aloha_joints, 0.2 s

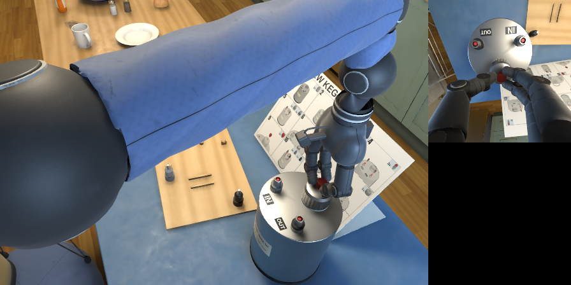R joints 107 30 -111 69 -84 18 38, 947 -293 285, 0 0 -100, 2 100 0, 9, tips 0 -17 176, 15 14 178, -15 16 178. Torso joints 785. Base. Camera 651 -658 845, 13 67 -73, 98 -19 0
[1.871, 0.520, -1.939, 1.207, -1.464, 0.313, 0.672, 0.06, 0.000, -0.017, 0.176, 0.015, 0.014, 0.178, -0.015, 0.016, 0.178, 0.785, 0.000, 0.000, 0.000]

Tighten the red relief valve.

[1.872, 0.522, -1.936, 1.209, -1.467, 0.314, 1.087, 0.00, 0.000, -0.008, 0.173, 0.015, 0.008, 0.176, -0.015, 0.008, 0.175, 0.785, 0.000, 0.000, 0.000]
